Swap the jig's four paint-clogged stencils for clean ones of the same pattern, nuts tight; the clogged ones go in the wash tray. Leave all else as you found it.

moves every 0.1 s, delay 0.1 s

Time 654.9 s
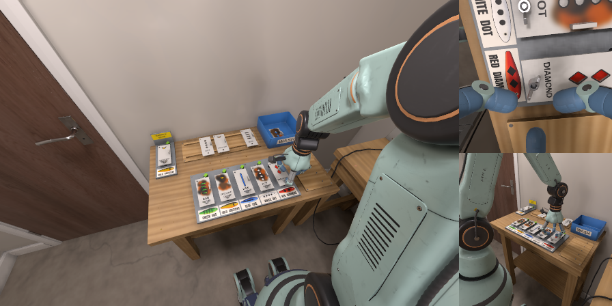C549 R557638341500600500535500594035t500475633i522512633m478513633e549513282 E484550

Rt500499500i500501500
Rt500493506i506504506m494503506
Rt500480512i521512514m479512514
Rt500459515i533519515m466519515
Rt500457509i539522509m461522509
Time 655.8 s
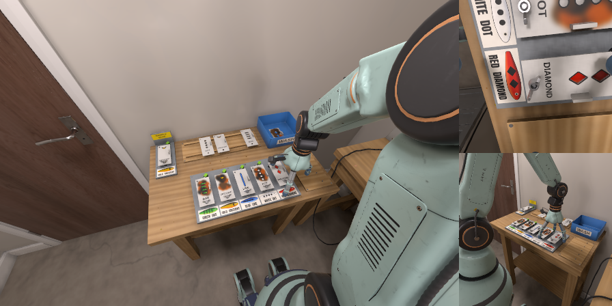C549 R557638341500600500535500594142t500420647i568539648m432539648e549513282 E484550

R500500500500499500500t500505500i496498499m504498499
R499500500500494500500t500515500i490495500m510494500
R499501500500488500500t500514500
R500501499500478500500t500510499i491495499m509495499
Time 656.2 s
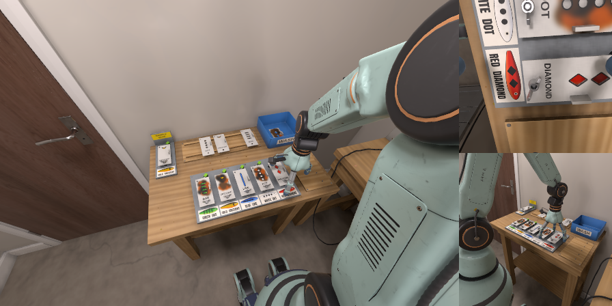C549 R557638341500600500529500596130t500428647i564537647m436537647e549513282 E484550

R500501499500468500500t500505499i491495499m509495499
R499501499500461500500t500503500i491495500m509495500
R499501499500457500500t500504500i490494500m510494500
R499501499500455500500t500506500i490494500m511494500
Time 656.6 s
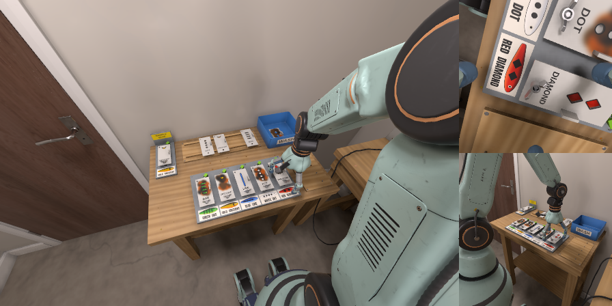C549 R556639341500600500480500598109t500436647i553531647m447531647e549513282 E484550

R500501499500455500500t500507500i490494500m510494500
R500501499500455500500t500508500i490494500m510494500
R499501499500455500500t500508500i490494500m510494500
R499501499500455500500t500508500i490494500m510494500
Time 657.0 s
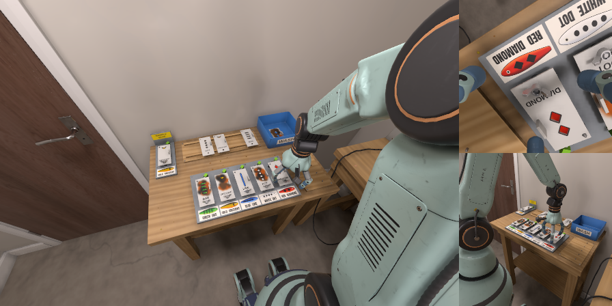C549 R556639340500600500423500564085t500444647i542524647m458524647e549513282 E484550

R499501499500455500500t500508500i490494500m510494500
R499501499500455500500t500509500i490494500m510494500
R499501498500454500500t500512500i489494500m510494500
R500501498500455499500t500512500i489494500m511494500
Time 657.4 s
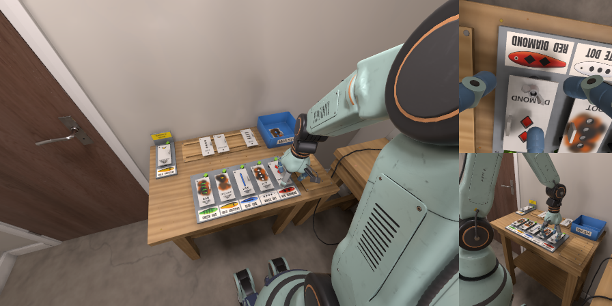C549 R556640340500600500400500500061t500454647i530517647m470517647e549513282 E484550

R500501499500455499500t500512500i494496500m509495500
R500501499500454500500t500512500i495497500m505497500
R500501499500455500500t500512500i497498500m503498500
R500501499500459500500t500502499i496498499m503498499
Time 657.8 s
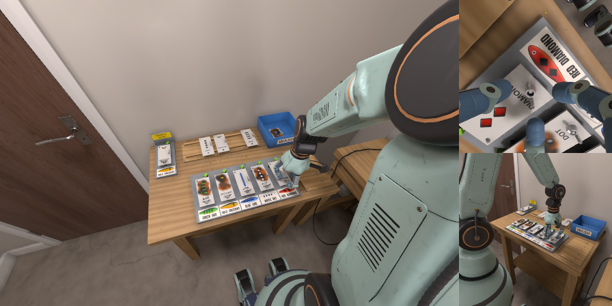C549 R556640339500600500422500437037t500469647i522513647m479512647e549513282 E484550

R499501500500464500500t500503498i492496497m507496497
R499500500500473500500t500502499i498499499m502499499
R500500500500483500500t500507499i496497498m504498498
R500500500500492500500
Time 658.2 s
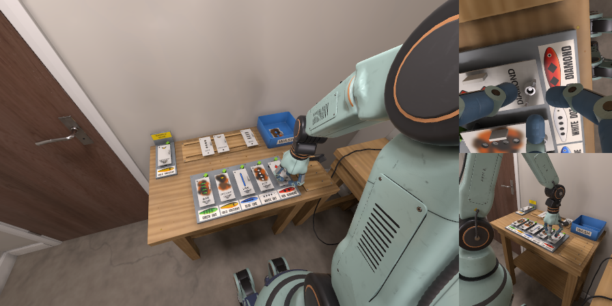C549 R555640339500600500459500409027t500474645i517510645m483510645e549513282 E484550

R500500500
Rt500498501i502502501m498501501
Rt500501500i499500500m501499500
R500501500t500499501i502501502m498501502
R500506500t500502500i498499500m502499500
R500511499t500499501i504502502m496503502
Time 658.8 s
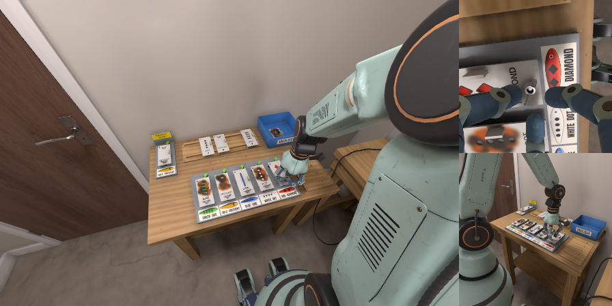C549 R555640339500600500463500407023t500478645i516509645m484509645e549513282 E484550

R500511499
R501508499m496502501
R505504496
R508501492
